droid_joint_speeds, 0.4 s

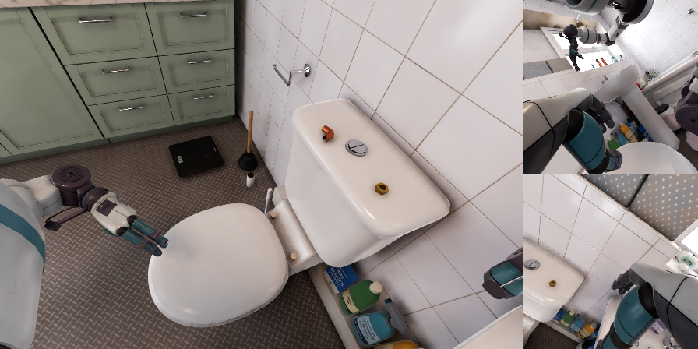R joints 147 28 -82 124 -103 98 -86, 598 55 578, 0 0 -100, 100 0 0, 119, tips 21 -14 152, 30 130 154, 6 130 155. L joints -26 15 43 118 130 -74 -108, 200 398 122, 47 -47 -75, -47 58 -66, 46, tips 21 -25 153, 30 -91 155, 6 -91 155. Torso joints 272. Camera 325 83 749, 30 55 -78, 92 -38 8

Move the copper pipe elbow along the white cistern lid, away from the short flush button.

[0.00, 0.00, 0.00, 0.00, 0.00, 0.00, 0.00, 0.00, 0.000, 0.000, 0.000, 0.000, 0.000, 0.000, 0.000, 0.000, 0.000, -0.12, 0.58, 0.23, 0.53, -0.44, 0.42, 0.78, 0.61, 0.000, 0.000, 0.000, 0.000, 0.000, 0.000, 0.000, 0.000, 0.000, 0.002]
